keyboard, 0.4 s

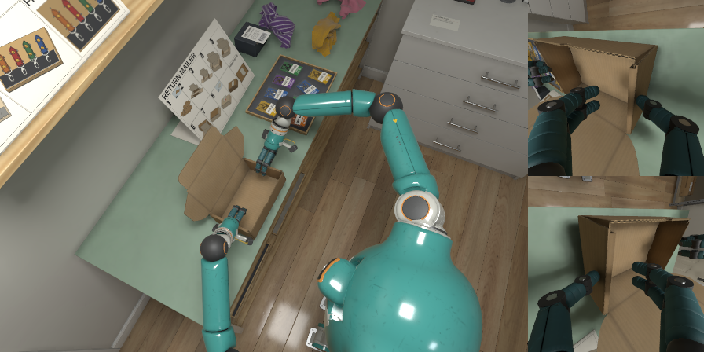R -54 1069 552, -34 80 -49, -35 -59 -72, 45, tips 0 -32 146, 12 30 147, -12 30 147. L -147 1071 357, 14 80 59, -37 59 -72, 51, tips 0 37 145, 12 -31 147, -12 -30 147. Base. Camera 2032, -5 90 44, 100 5 0

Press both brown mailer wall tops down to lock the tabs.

R> r8 x19 thumb 0 3 -1 index 0 -3 0 middle 0 -3 0 L> r7 x4 thumb 0 3 0 index 0 6 1 middle 0 5 0
